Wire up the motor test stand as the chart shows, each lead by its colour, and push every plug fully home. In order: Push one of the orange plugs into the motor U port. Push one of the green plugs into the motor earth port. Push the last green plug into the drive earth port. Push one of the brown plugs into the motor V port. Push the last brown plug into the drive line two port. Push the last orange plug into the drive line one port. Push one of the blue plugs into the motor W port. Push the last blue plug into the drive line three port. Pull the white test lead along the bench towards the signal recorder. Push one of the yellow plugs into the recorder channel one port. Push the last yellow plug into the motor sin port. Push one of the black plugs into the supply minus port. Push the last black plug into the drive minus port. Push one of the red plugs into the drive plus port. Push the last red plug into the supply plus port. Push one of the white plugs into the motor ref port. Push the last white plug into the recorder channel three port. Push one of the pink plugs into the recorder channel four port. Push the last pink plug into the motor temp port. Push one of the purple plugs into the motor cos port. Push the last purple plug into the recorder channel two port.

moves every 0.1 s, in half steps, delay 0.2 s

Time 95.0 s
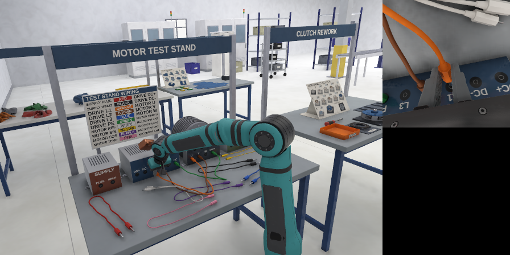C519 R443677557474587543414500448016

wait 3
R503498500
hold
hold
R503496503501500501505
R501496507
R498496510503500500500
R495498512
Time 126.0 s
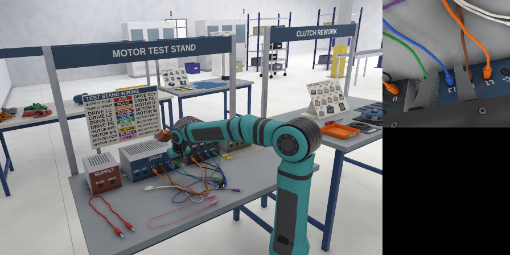C519 R470665552479591536414500450024

R566502358481500490500
R563512361481500490500
R561520370482498489500
R550526394484498491500
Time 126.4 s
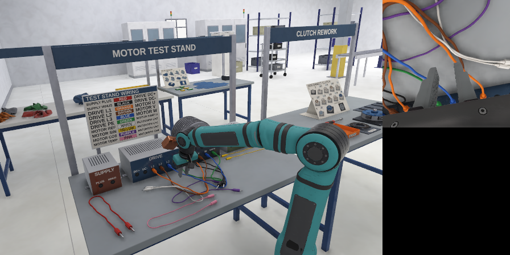C519 R481665529484595527414500450024

R537526421
R523518453493500495500
hold
hold
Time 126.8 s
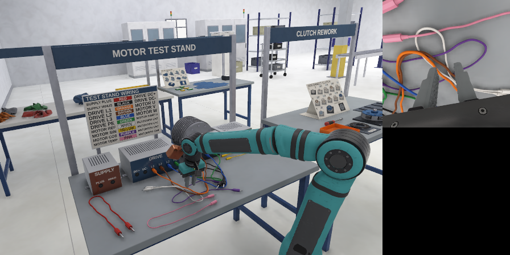C519 R488669513488597520414500449024

hold
hold
R499512499
R499528499499500501500
R499550499
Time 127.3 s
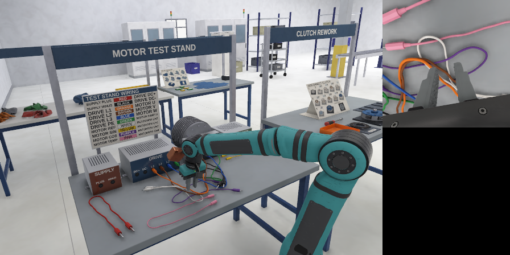C519 R489670510490598518414500449024

R500566497
R500568497
R500560497
R501544499
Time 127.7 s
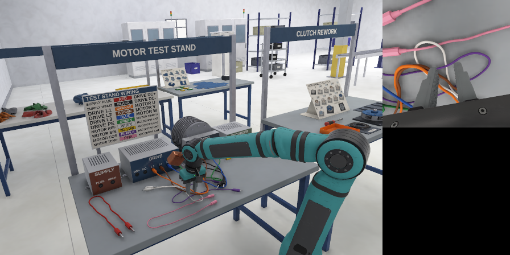C519 R489677510489598518414500449024

R501528499
R501514499
R501504499500500500500
hold
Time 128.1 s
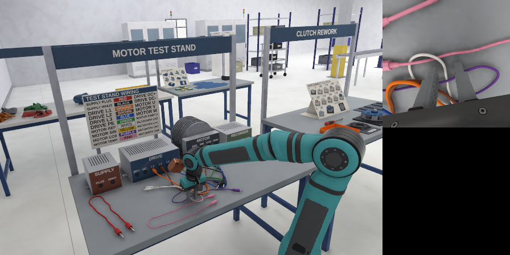C519 R489686510489598518414500449024

R501498499500500500496
hold
hold
R501498499500500500496
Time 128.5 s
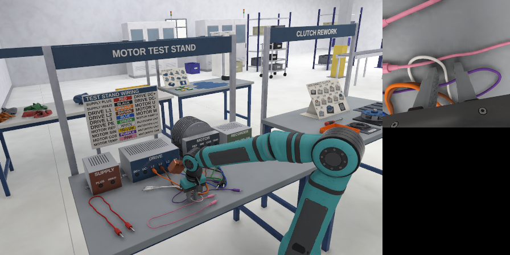C519 R489687510489598517414500449023

hold
R501498499500500500496
hold
R501498499500500500497
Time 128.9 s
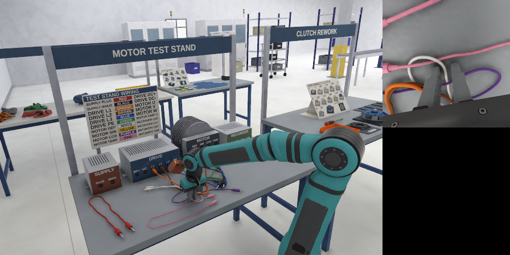C519 R489687510489598517414500449016

hold
R501498499500500500497
hold
R500498500500500500497
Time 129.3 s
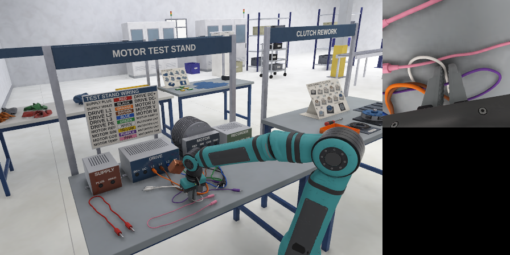C519 R489687510489598517414500449009

hold
hold
R500498497500500500506
hold
